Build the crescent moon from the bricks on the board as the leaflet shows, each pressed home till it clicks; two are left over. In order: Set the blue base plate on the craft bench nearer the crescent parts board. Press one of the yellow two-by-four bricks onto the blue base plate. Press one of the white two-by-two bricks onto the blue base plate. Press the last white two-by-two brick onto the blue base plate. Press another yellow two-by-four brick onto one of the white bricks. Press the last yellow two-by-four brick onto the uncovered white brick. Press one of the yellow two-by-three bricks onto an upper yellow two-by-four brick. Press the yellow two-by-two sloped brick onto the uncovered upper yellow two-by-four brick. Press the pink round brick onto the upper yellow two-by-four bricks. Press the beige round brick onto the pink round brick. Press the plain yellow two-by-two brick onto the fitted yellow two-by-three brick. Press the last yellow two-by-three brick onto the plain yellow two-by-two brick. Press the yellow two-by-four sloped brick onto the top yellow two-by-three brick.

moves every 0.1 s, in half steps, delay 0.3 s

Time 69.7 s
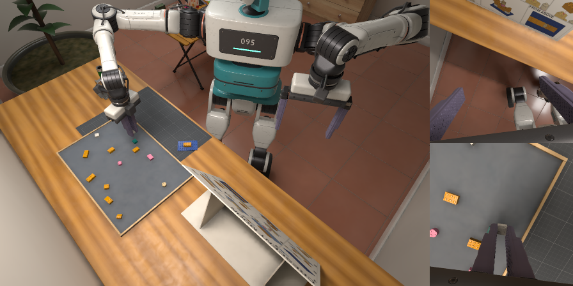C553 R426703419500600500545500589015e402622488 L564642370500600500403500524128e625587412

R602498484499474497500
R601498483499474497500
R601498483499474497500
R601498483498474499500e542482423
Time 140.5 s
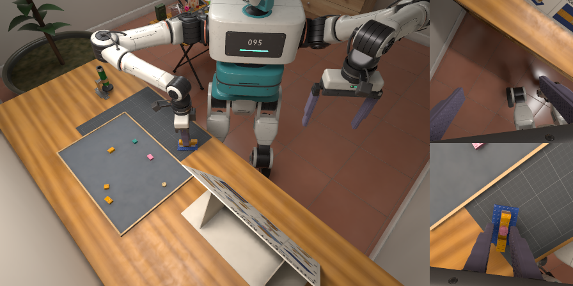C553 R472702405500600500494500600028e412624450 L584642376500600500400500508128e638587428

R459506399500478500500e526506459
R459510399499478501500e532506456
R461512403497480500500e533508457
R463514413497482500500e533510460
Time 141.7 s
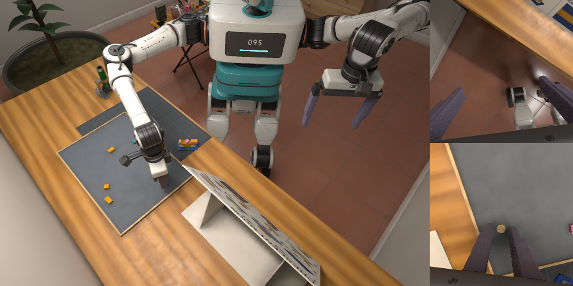C553 R456707365500600500465500594028e425627432 L584642376500600500400500508128e638587428

R500520500
R500518500
R500512500
hold
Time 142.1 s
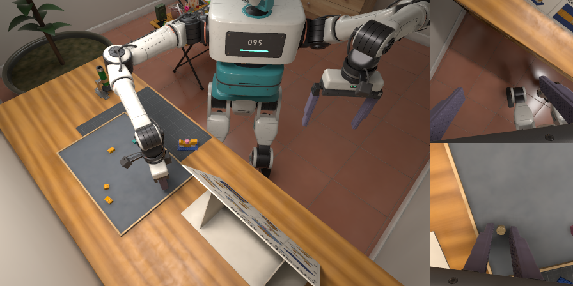C553 R456710365500600500465500593028e425628432 L584642376500600500400500508128e638587428

hold
R500498500500500500473
hold
hold
hold
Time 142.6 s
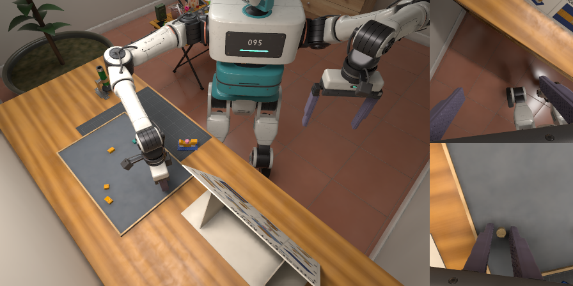C553 R456711365500600500465500593028e425629432 L584642376500600500400500508128e638587428

hold
hold
hold
hold
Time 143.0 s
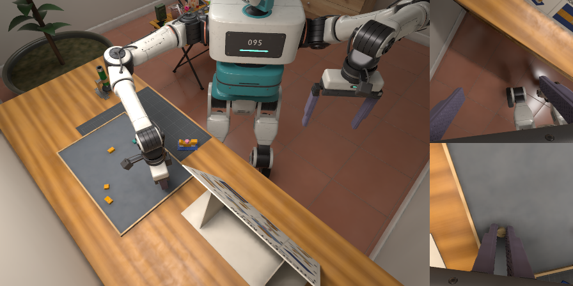C553 R456711365500600500465500593014e425629432 L584642376500600500400500508128e638587428

R501488501
R505476507500502500500
R514466532500508500500
R524464560500514500500
R531472579500518500500
R534484590501520499500
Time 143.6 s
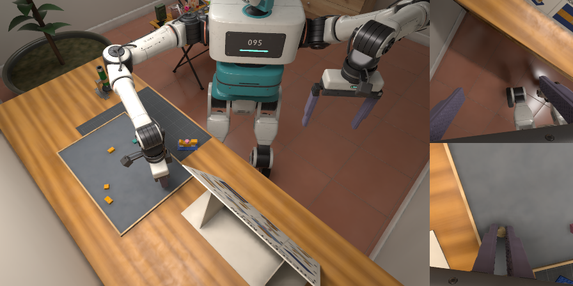C553 R458705370500600500468500595014e423627434 L584642376500600500400500508128e638587428

R537490593501520499500e470486543
R539492594503520500500
R539494594503520500500
R536498592501520499500
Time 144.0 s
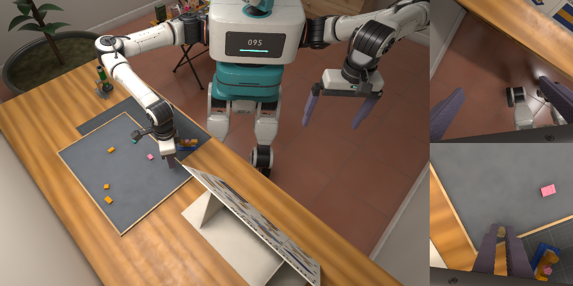C553 R465702387500600499481501598014e416624444 L584642376500600500400500508128e638587428

R531502576501516499500
R524508560503512500500
R516514536503508500500
R506514514501504499500
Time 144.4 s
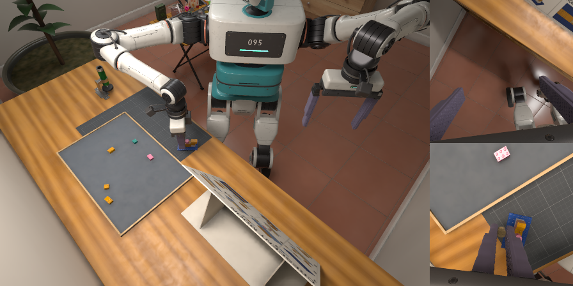C553 R472701406500600499495501600014e412624450 L584642376500600500400500508128e638587428

R502510504
R500504500500502500500
R500500500
hold
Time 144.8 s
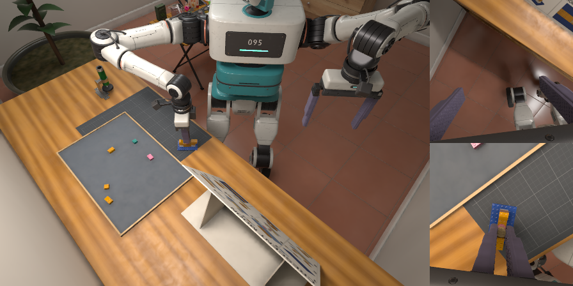C553 R474704411500600500499500600014e411625450 L584642376500600500400500508128e638587428

R500500500
R500504500
R500508500
R500510500
R500514500
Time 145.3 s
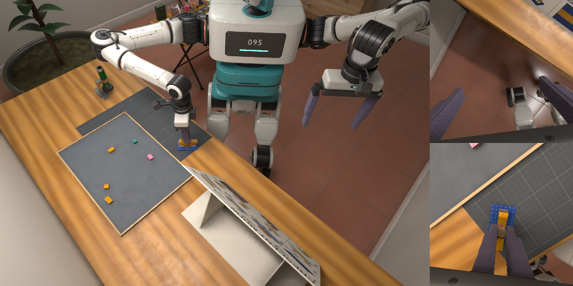C553 R474704411500600500500500600014e411625450 L584642376500600500400500508128e638587428

R500518500
R500518500
R500518500
hold
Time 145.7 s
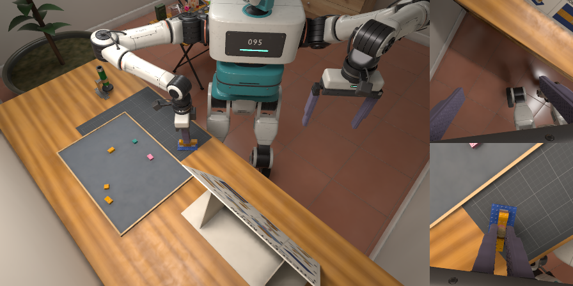C553 R475705411500600500500500600014e411625450 L584641376500600500400500508128e638587428

hold
R500512500
R500506500
R500504500
R500500500500500500513
hold
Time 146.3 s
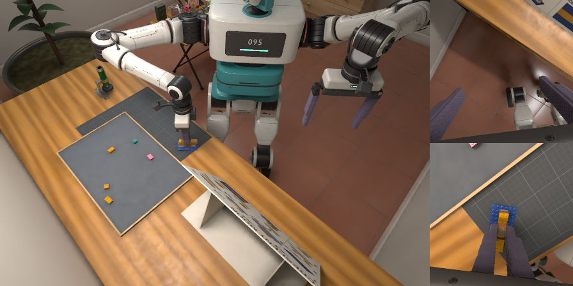C553 R475705411500600500500500600015e411625450 L584642376500600500400500508128e638587428

hold
hold
hold
hold
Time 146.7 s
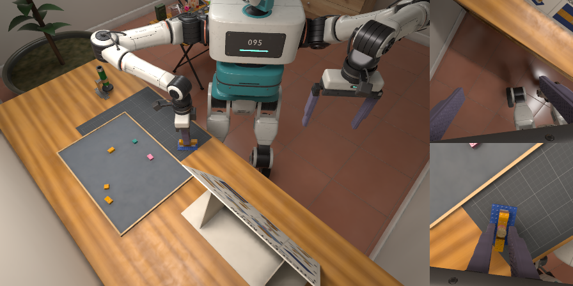C553 R475705411500600500500500600028e411625450 L584642376500600500400500508128e638587428

R497486497
R490474493
R463474475500498500500
R434482457500496500500e487494526
R418494445501496499500e489498525
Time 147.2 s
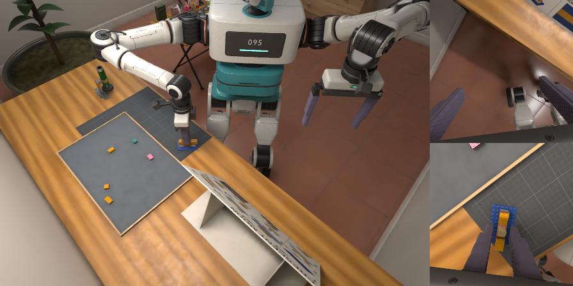C553 R474702411500600500500500600028e411624451 L584642376500600500400500508128e638587428

R411504441500496500500e492504517
R409506439499496501500e495504512
R409506439499496501500
R409506439499496501500
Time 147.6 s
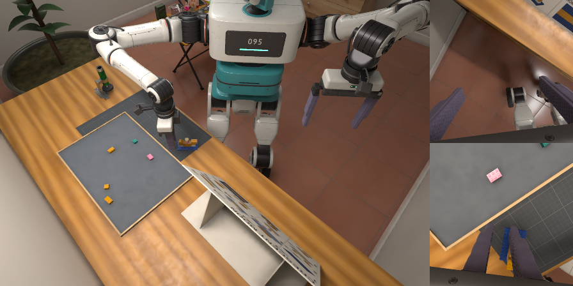C553 R457700399501600500497500600028e408624456 L584642376500600500400500508128e638587428

R410508438499494501500
R410508438
R410508438499496501500
R410506438499496501500
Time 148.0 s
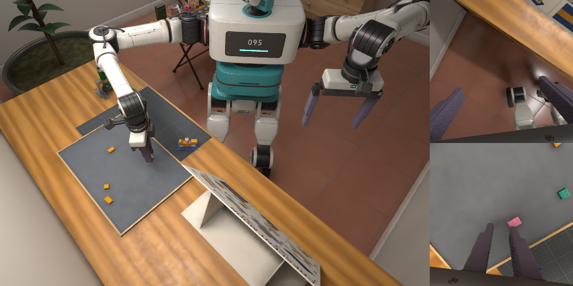C553 R437701386501600500493500600028e409625455 L584642376500600500400500508128e638587428

R412508439499496501500
R416512441499496501500
R422516446499496501500
R444518460
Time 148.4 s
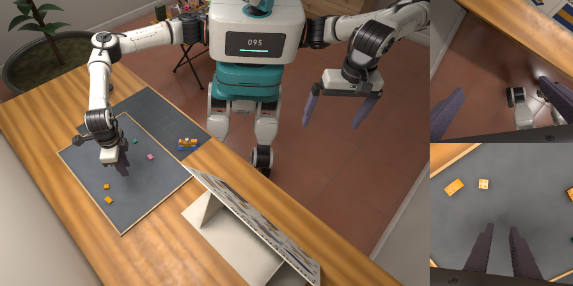C553 R417703372501600500490500600028e413627447 L584642376500600500400500508128e638587428

R470518476499498504500
R488510489
R497504494499498501500
hold
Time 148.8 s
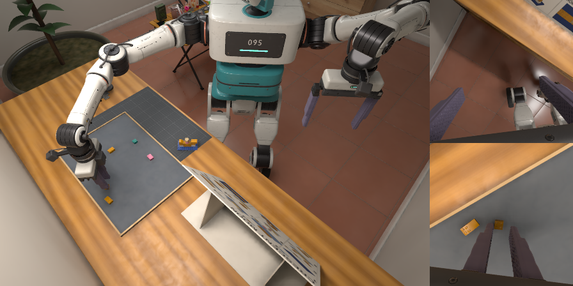C553 R404706364501600500488500599028e421630437 L584642376500600500400500508128e638587428

hold
hold
hold
R501508501
R501516501
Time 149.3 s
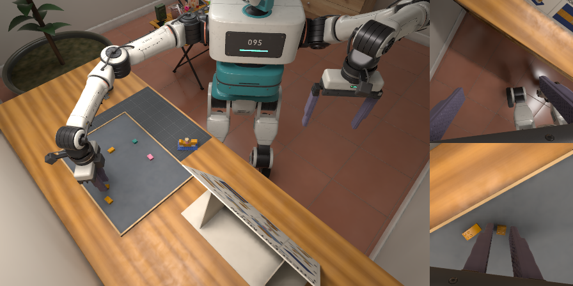C553 R404707363500600500487500599028e421631436 L584642376500600500400500508128e638587428

R500520500
R500518500
R500510500
hold
R500500500
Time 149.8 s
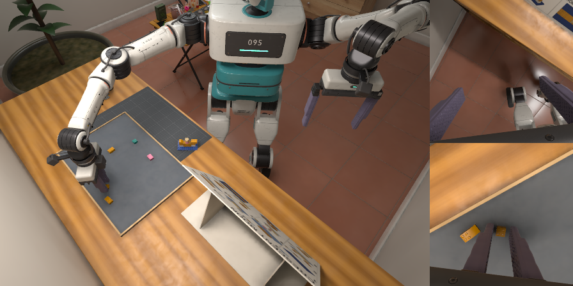C553 R404711363500600500487500599028e421632436 L584642376500600500400500508128e638587428

R500500500500498500473
hold
R500500500
hold
